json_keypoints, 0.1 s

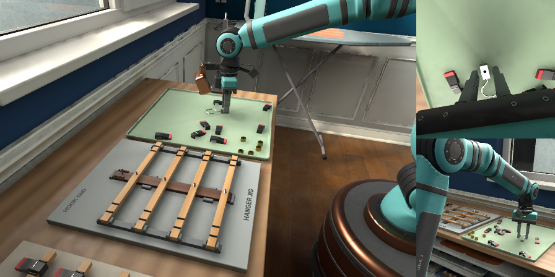R 759 -122 29, -1 0 -100, -19 98 0, 27. Base. Camera 738 764 467, 7 -83 -55, -99 -12 4
{"arm": {"points": [759.6, -122.5, 149.4, 763.5, -145.2, 29.3, 754.4, -98.9, 29.5]}, "base": [0.0, 0.0, 0.000]}

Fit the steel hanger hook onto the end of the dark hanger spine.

{"arm": {"points": [759.0, -123.2, 143.5, 763.0, -145.9, 23.4, 753.9, -99.6, 23.6]}}
